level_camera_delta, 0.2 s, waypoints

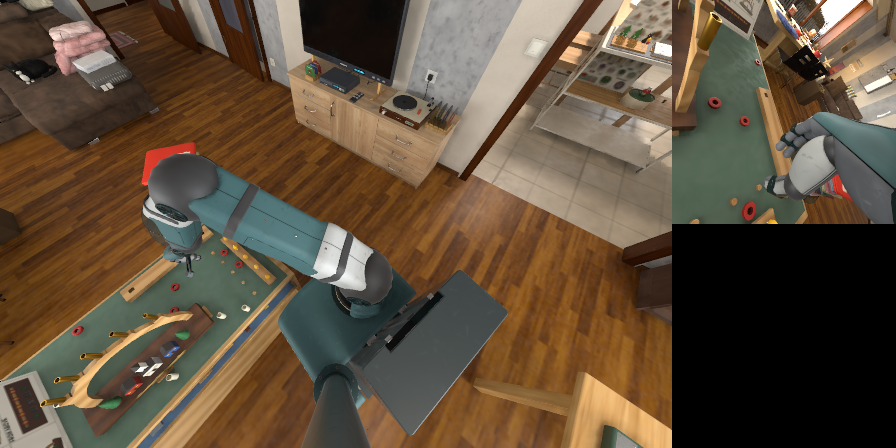R -523 763 292, 1 98 17, -100 0 4, 39, tips 15 20 124, 24 74 126, 7 74 125. Base. Camera 1711, 0 87 50, 100 0 0

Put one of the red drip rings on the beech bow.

R500500500500500500500t500500500i500500500m500500500 B500500547
